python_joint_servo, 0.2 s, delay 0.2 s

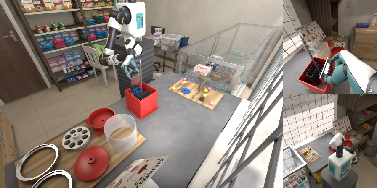R joints -6 30 129 -18 -95 115, 401 -429 201, 67 -7 -74, -10 -100 1, 26, tips 14 18 124, 15 74 125, 6 45 63, -10 43 56, -22 42 51. Torso joints 432. Base. Camera 889 -893 584, -54 58 -61, 74 67 -3
arm.servo_j([-0.105, 0.520, 2.253, -0.313, -1.651, 2.010])
arm.gripper.move(0.026)
arm.move_thumb(0.014, 0.018, 0.124)
arm.move_index(0.015, 0.074, 0.125)
arm.move_middle(0.006, 0.045, 0.063)
arm.move_ring(-0.010, 0.043, 0.056)
arm.move_little(-0.022, 0.042, 0.051)
torso.move(0.432)
base.move(0.000, 0.000, 0.000)

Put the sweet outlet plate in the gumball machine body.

arm.servo_j([-0.169, 0.594, 2.262, -0.278, -1.646, 2.107])
arm.gripper.move(0.011)
arm.move_thumb(0.015, 0.031, 0.122)
arm.move_index(0.016, 0.062, 0.123)
arm.move_ring(-0.011, 0.043, 0.056)
